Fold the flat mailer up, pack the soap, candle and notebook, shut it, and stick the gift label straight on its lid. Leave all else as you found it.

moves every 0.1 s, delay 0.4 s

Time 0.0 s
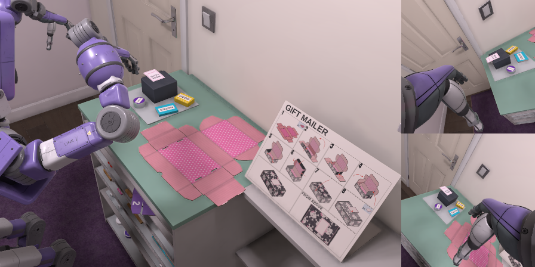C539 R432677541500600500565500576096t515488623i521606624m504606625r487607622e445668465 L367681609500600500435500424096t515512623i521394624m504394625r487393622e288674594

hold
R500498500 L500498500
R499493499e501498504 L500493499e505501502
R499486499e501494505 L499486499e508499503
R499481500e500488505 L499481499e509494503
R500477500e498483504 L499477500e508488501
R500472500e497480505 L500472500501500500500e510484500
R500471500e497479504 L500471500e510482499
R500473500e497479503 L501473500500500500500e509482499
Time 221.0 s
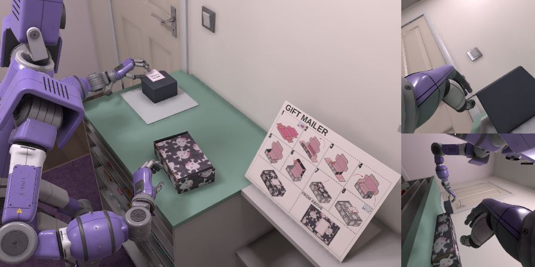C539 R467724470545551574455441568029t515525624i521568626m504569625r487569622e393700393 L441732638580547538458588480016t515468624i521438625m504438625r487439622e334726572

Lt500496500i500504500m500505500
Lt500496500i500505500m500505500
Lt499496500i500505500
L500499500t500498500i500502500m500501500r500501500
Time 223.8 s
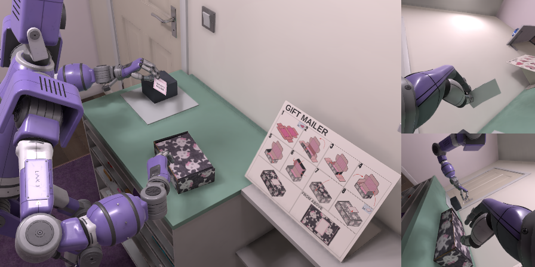C539 R475724477530573561468447579029t515525624i521568626m504569625r487569622e415685387 L458715597588545487455589505000t516459624i521447625m505449626r487454622e334714594

R510498508493500508500 L522502452500521499500
R510498509493500508500 L523504452499521499500
R511498509493500508500 L523504452499521500500
R511497509493500508500 L523504452500520500500
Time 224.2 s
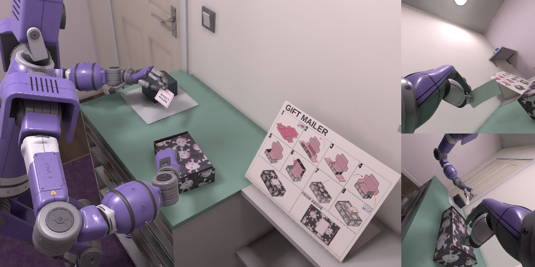C539 R479723481521582553474452584029t515525624i521569626m504569625r487569622e426678389 L467715576581545462459589518000t516459624i521447625m505449626r487454622e348713601

R512497510493499508500 L524503450500521500500
R511498510493499508500 L524503450500521499500
R511499509493500508500 L524503451500521499500
R510498509493500508500 L523504451500520500500
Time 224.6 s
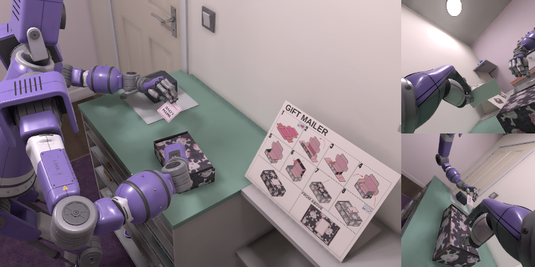C539 R483723484511589545479458588029t515525624i521569626m504569625r487569622e433681393 L475716555567544440467590528000t516459624i521447625m505449626r487454622e367714601

R510498509493500507500 L523504450500520500500
R507499506495500504500 L522505453500519500500
R503500502498500502500 L521505457500518499500
L514504471500512500500
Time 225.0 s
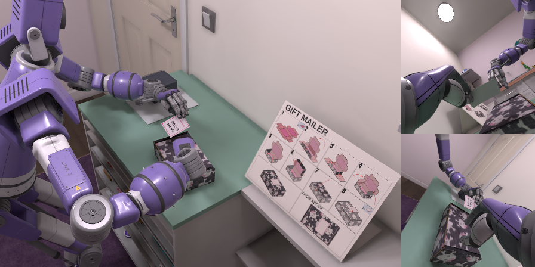C539 R487722487500594535482465592029t515525624i521569626m504569625r487569622e441686401 L484718534547543423478590536000t516459624i521447625m505449626r487454622e391714594

L507502486500505500500
hold
hold
L500500500t499489496i500506498m500505497
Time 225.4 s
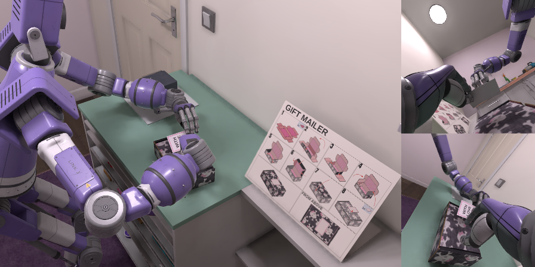C539 R489722489494595530484470594029t515525624i521569626m504569625r487569622e444687404 L492719515525542413489591540000t516459624i521447625m505449626r487454622e412709579

hold
L500502500
L500509499500497500500
L500515497500494500500
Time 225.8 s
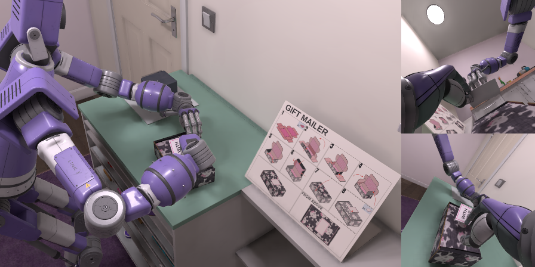C539 R489722489495595530484469594029t515525624i521569626m504569625r487569622e444687404 L493720514523542412489591541000t516459624i521447625m505449626r487454622e413709578

L500518496
L500517497
L500514498
R500500500 L500511500
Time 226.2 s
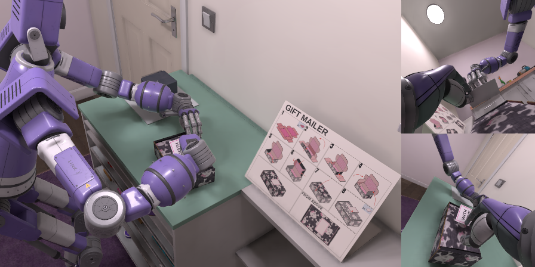C539 R489722489495595530484469594029t515525624i521569626m504569625r487569622e444687404 L493722513525542413488591540000t516459624i522447625m504449625r487454622e411711578

L500507502
L499506503
L499505503
L499504502
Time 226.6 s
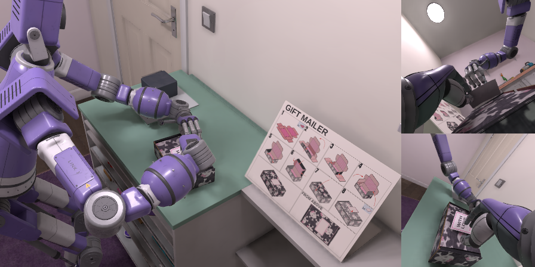C539 R489722489495595530484469594029t515525624i521569626m504569625r487569622e444687404 L493728512528542414487591540000t516459624i522447625m504449625r487454622e411712575

hold
hold
hold
R494501509495496498500t500505500i500494500m500495500r500495500
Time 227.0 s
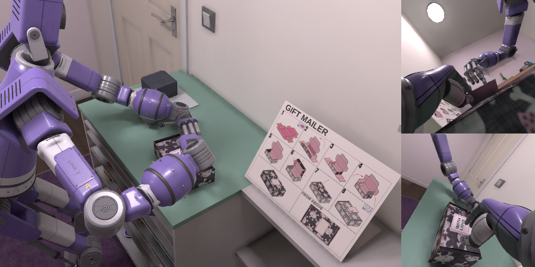C539 R489722489495595530484469594029t515525624i521569626m504569625r487569622e444687404 L493731513528542414487591540000t516459624i522447625m504449625r487454622e411712574

R489501518490492496500
R486501523486489495500t500505500m500495500r500495500
R486502523486489495500t500503499i500497499m500499500r500497500
R486506522488491496500t501510497i500494498m500498499
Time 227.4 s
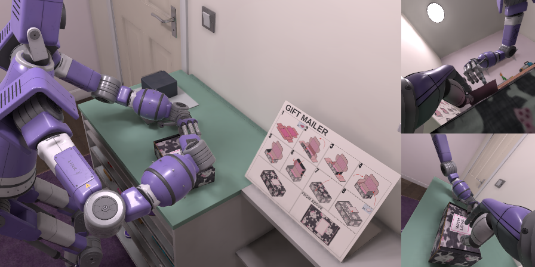C539 R489722489495595530484470594029t515525624i521568626m504569625r487569622e445687405 L493731513528542414487591540000t516459624i522447625m504449625r487454622e411712574

R487510522490493497500t500501500i500499500m500499500
R492514514494496498500t500505499i500497499m500498499
R497516506t501508497i500495498m500497499
R499516500t500497501i500503500m500500501
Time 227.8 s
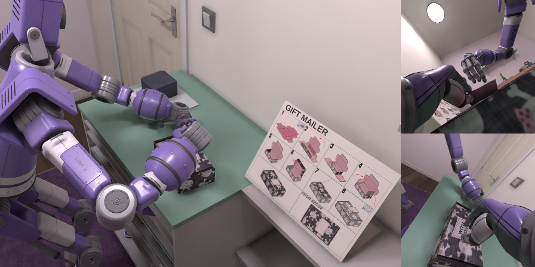C539 R484723497499599511468489594018t515531624i521562625m504564625r487564622e452689414 L493731513528542414487591540000t516459624i522447625m504449625r487454622e411712574

R500514500m500501501 L500501500
R500512500t499492503
R500509500i500502501 L500501500
R500506500
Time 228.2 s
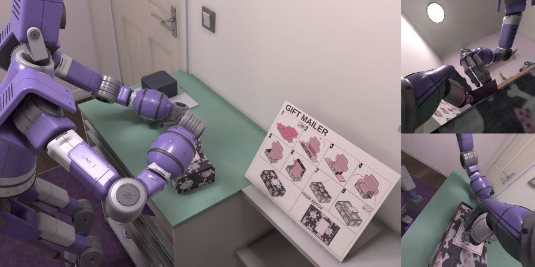C539 R481729502501600504464497593006t516539622i521557624m504561624r487563622e454692418 L493731513528542414487591540000t516459624i522447625m504449625r487454622e411712574

R500504500
hold
hold
Rr500502501
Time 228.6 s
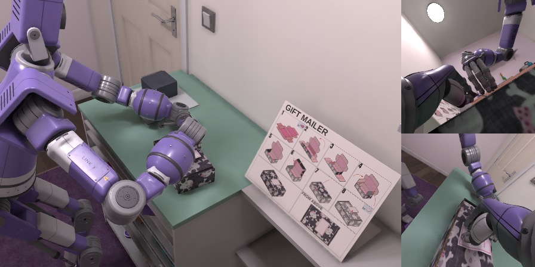C539 R481733502500600504464496593017t515531624i521563625m504563625r487563622e453693418 L493731513528542414487591540000t516459624i522447625m504449625r487454622e411712574

R500502499
Lt502489496
R498502500499501500500e501497499 L499501500500501500500
R497502502499502501500r500503501 L498501501500503500500
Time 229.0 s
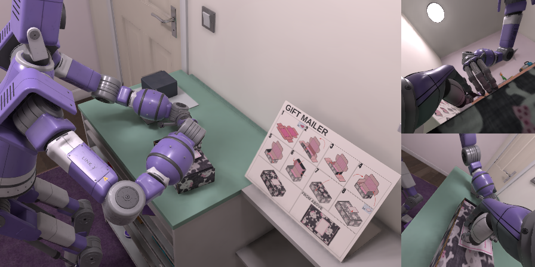C539 R481733502501600504464496593017t515531625i521563625m504563625r488562621e453693418 L493731513528542414487591540000t515459624i522448625m504448625r487454622e411712574

R497501502500503501500 L498500501500503500500
R497501503500503500500 L498500501500503500500
Rr499504501
hold
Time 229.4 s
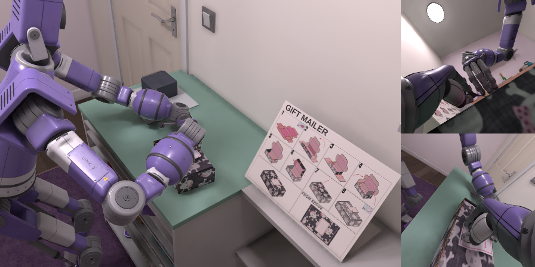C539 R480734502501600504464497593017t515531625i521563625m504563625r488562621e453693417 L493731513527542413488591540000t515459624i522448625m504448625r487454622e412711574

Rr499505502
hold
Rr499505502
R500501500500502501500 L500501500500502500500
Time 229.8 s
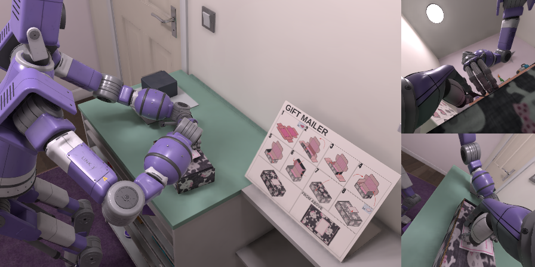C539 R479734503501600504467497594017t515531625i521563625m504563625r488562621e452693417 L492731514524542413489591540000t515459624i522447625m504449625r487454622e413711573

R500501501500504501500 L501501499500504500500
R500501501500504500500r499506502 L502500499500504500500
R500501501500503500500 L501500499500503501500
R500501500500502500500 L500500499500502501500
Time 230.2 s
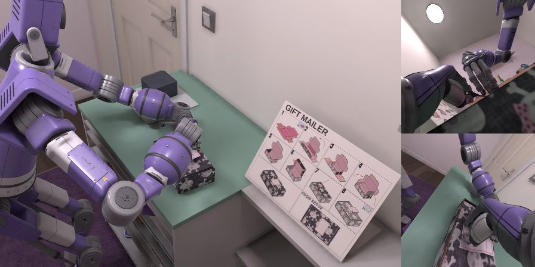C539 R479734503501600504467497594017t515531625i521563625m504563625r488562621e452693417 L492731514524542412489591540000t515459624i522447625m504449625r487454622e414710573

hold
Lt503489496i499506497
R501501501 L500500500
hold
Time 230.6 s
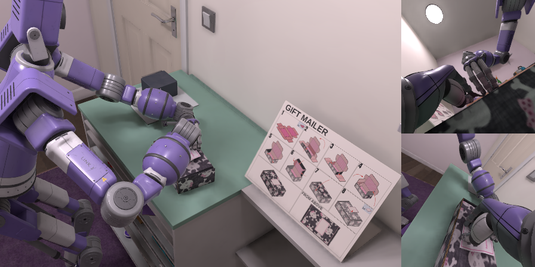C539 R479734503501600504472496596017t515531625i521563625m504563625r487563621e452693416 L493732514520542411491591541000t515459624i522448625m504449625r487454622e417708570

R501501501500502500500 L501500499500502500500
R501501501500503500500 L501500499500503500500
R501503500r499506502
R501505500 L500500499
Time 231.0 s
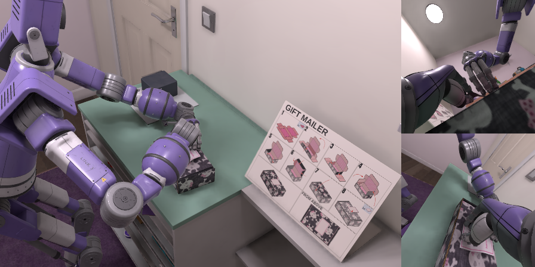C539 R479734503501600504472496596017t515531625i521563625m504563625r487563621e452693416 L493732513519542411491591541000t515459624i521448625m504449625r487454622e417708570

R501506500
R501507500499500501500
R501508500
Lt505488496i499505498
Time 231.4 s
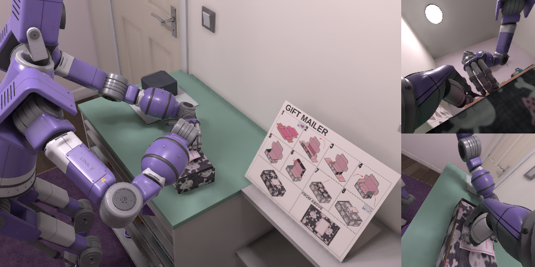C539 R479734503501600505475496597017t515531624i521563625m504563625r487563621e451693415 L493731513517542411492591541000t515459624i521448625m504449625r487454622e420706568

hold
hold
Rt499500500 L500500499t502494498i500503499m500503498
Rr499505502 L499500498t499500500i501500500m500501500
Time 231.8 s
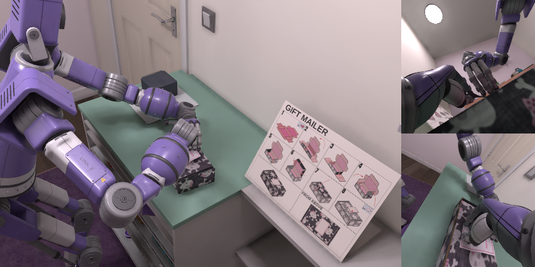C539 R479734503501600504475496597017t515531624i521563625m504563625r487563621e451693415 L493731513517542411492591541000t514459624i521448624m504448625r487454622e420706568

L499499498500500500500t500501500i500499500m500499500r500499500
Rt499499500 L499497497t501501500i500498500m500498500r500498500
Rr500502501 L500494497t501501500i500497500r500497500
Rr500501501 L500493498t502502499i500497500m500498499r500496500
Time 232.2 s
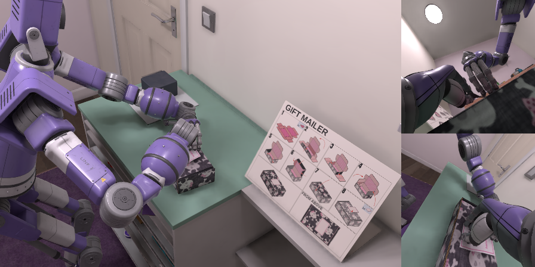C539 R479734503501600504475497597017t515531624i521563625m504563625r487564622e452693415 L493731513517542411492591541000t514460624i521448624m504448625r487454622e419706569

Rt498499501r501500501 L501494500t502507500i500491501m500491500r500488500
Rr501500500 Lt502508499i500490501m500489500r500485500
Rr501499500 Lt501507499i500493501r500487500
Lt501505499i500497500m500496500
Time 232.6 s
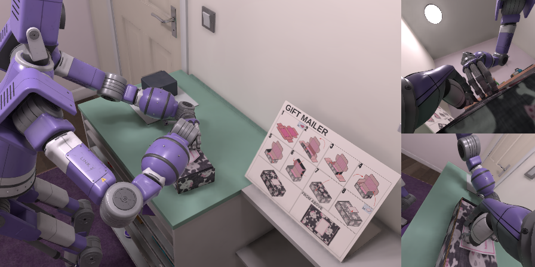C539 R479734503501600503475497597017t516531624i521563625m504563625r487566623e452693416 L492730512517542411492591541004t513465625i521445625m504445626r487451622e418707571

Rr500498499 Lr500497500
Li500499500m500501500
Rt498498501r500498499
L500501503
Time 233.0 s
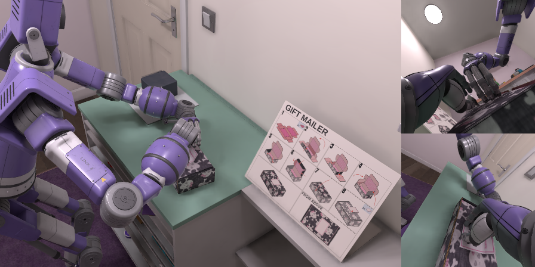C539 R479734503501600503475497597016t515532624i521563625m504563625r488566623e452693416 L492728512517542411492591541022t515472624i521436626m504435626r487437622e418707571

L500501505t500500501
L499501508
L499500511t501499501
Rt497497501 L498499516
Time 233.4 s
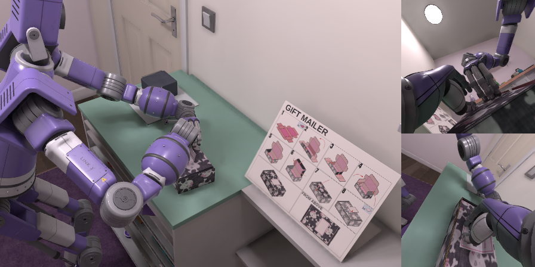C539 R479734503501600503475497597016t515532624i521563625m504563625r488563622e452693416 L492728512517542411492591541024t515474623i521435625m504435626r487435622e418707571

Rt498495501 L497498520t502498500
Rt499492501 L497496523
Rt499490502 L497495522t501497500
Rt500489502 L498497512t499498500
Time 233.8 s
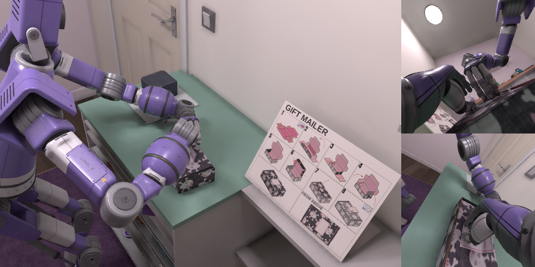C539 R479734503501600503475497597014t515535624i521563625m504563625r488563622e452693416 L492729514517542411492591541024t514474625i521435625m504435626r487435622e417707573

Rt500489502 Lt499499500
Rt500488502
Rt501487502 L501500500
Rt501487502
